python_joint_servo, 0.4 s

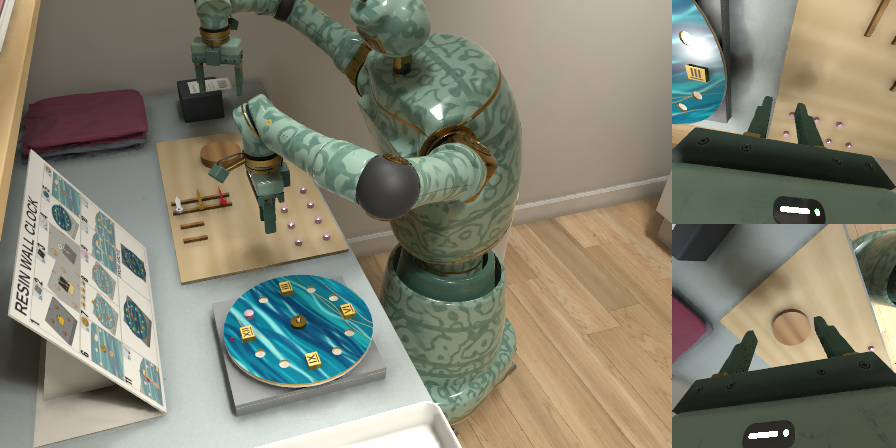R joints 145 62 -102 108 -115 129 -66, 502 -321 164, 1 0 -100, -92 40 -1, 80. L joints 139 40 -104 112 146 -106 102, 501 165 109, -1 1 -100, 0 -100 -1, 32. Torso joints 128. Base. Camera 676 1110 820, -25 -76 -60, -95 31 1
right.servo_j([2.531, 1.081, -1.775, 1.880, -2.016, 2.251, -1.157])
right.gripper.move(0.080)
left.servo_j([2.434, 0.701, -1.814, 1.954, 2.555, -1.857, 1.783])
left.gripper.move(0.032)
torso.move(0.128)
base.move(0.000, 0.000, 0.000)

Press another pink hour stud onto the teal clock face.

right.servo_j([2.531, 1.082, -1.775, 1.880, -2.015, 2.250, -1.157])
left.servo_j([2.461, 0.447, -1.780, 1.977, 2.565, -1.719, 1.968])
